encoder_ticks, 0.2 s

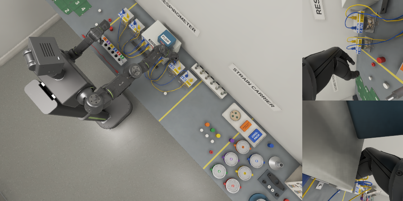R joints 63 0 -64 11 6 -55 39, 688 -265 117, -15 -56 -82, 97 -23 -2, 2, tips 13 29 103, 13 52 104, 5 36 58, -8 34 52, -17 33 47. L joints -2 12 -9 122 -25 -76 -17, 472 296 193, 15 69 -71, -98 21 -1, 12, tips 12 -22 104, 13 -57 105, 5 -36 62, -8 -34 55, -18 -33 49. Torso joints 860. Base. Camera 216 -497 1428, 9 10 -99, 73 -68 0
2766,2045,1321,2175,2114,1419,2489,2,13,29,103,13,52,104,5,36,58,-8,34,52,-17,33,47,2024,2190,1943,3440,1760,1184,1858,12,12,-22,104,13,-57,105,5,-36,62,-8,-34,55,-18,-33,49,860,0,0,2048

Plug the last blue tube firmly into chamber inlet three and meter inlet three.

2764,2044,1342,2176,2101,1419,2481,0,14,37,101,14,45,102,5,36,55,-8,34,51,-17,33,45,2025,2190,1943,3439,1760,1183,1857,12,12,-22,104,13,-57,105,5,-36,62,-8,-34,55,-18,-33,49,859,0,0,2048
